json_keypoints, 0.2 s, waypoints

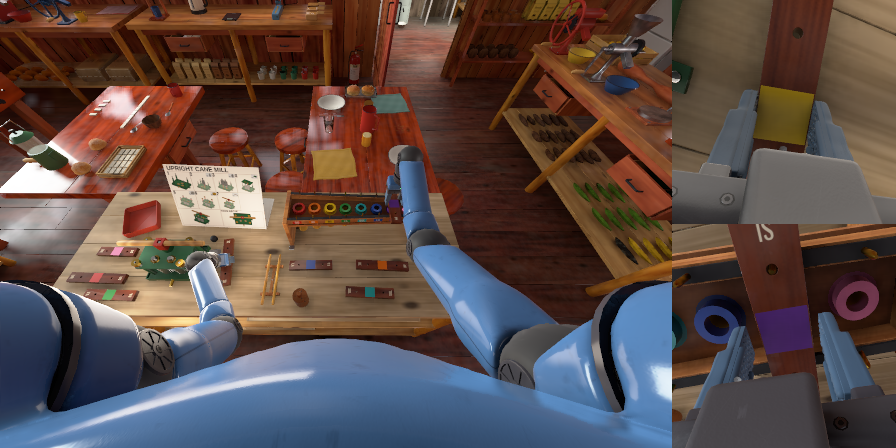R 669 -237 1029, 1 0 -100, 0 -100 0, 53. L 491 478 836, 42 7 -91, 17 -99 0, 41. Base. Head 0 57. Camera 101 1 1744, 54 0 -84, 0 -100 0
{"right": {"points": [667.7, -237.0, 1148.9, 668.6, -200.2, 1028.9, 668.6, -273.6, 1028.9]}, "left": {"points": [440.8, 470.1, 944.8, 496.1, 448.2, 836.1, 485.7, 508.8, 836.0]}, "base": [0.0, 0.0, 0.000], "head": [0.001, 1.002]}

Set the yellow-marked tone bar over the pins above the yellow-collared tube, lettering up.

{"right": {"points": [649.9, -233.1, 1170.5, 648.9, -192.2, 1050.5, 654.6, -273.5, 1050.5]}, "left": {"points": [448.0, 450.6, 981.4, 502.3, 433.0, 872.7, 493.9, 484.2, 872.6]}}
